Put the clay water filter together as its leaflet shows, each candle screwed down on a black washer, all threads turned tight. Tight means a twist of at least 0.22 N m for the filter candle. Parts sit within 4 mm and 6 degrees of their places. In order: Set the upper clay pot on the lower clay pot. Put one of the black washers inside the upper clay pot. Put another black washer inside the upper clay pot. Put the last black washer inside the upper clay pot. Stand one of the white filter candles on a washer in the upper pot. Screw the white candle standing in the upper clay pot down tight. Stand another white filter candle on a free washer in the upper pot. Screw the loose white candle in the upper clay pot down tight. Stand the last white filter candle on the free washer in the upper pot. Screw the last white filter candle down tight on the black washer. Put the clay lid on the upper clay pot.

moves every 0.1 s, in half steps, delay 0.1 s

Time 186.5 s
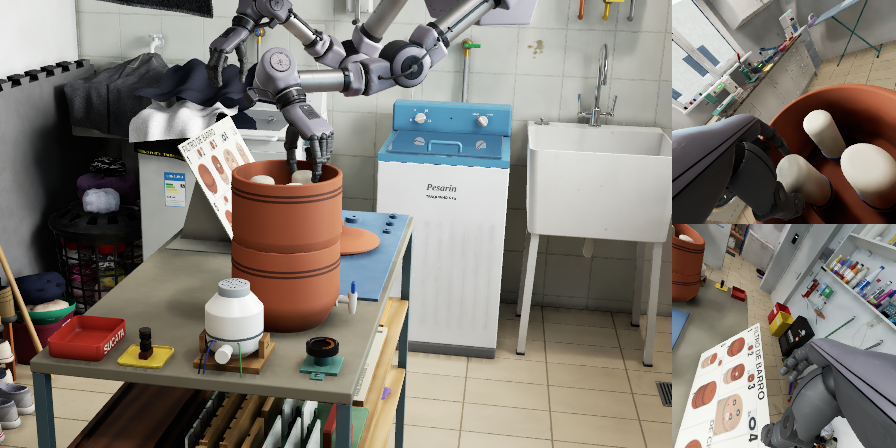C517 R431592873500600500429500430067t515506624i524588626m505588625r489540566l473537559e512584918 L486615711500600500424500565032t515486624i523422626m505456574r489460566l473463559e537566771

Lt500496500i500505500
L500504500500504500500t500499500i500501500
L500502500500524500500t500493499i499507499m500500499r500500499l500500499
L500502500500550500500t501486498i499513497m500500497r500500497l500500497
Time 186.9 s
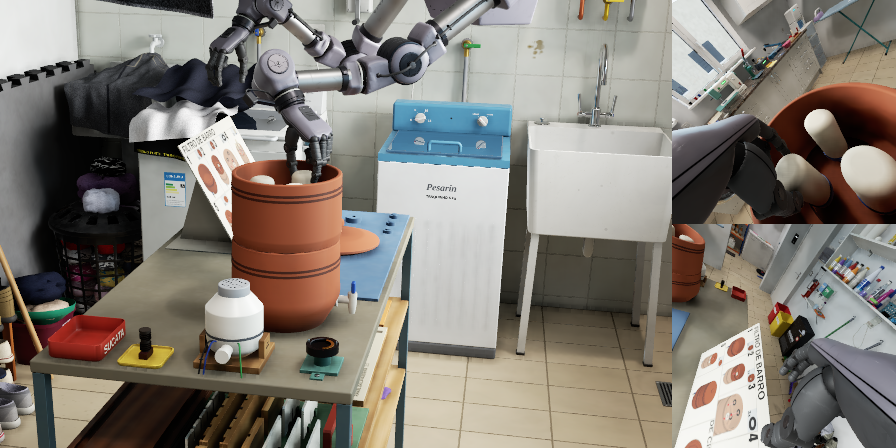C517 R431592873500600500429500430067t515506624i524588626m505588625r489540566l473537559e512584918 L486615711500600500429500570029t515484624i523424626m505456574r489460566l473463559e538567772

L501504498500580500500t501483497i498517496
L501502496500602500500m500500497r500500497l500500497
L501502498500614500500t503483497i499518496m500500497r500500497
L500502497500616500500m500500497l500500498
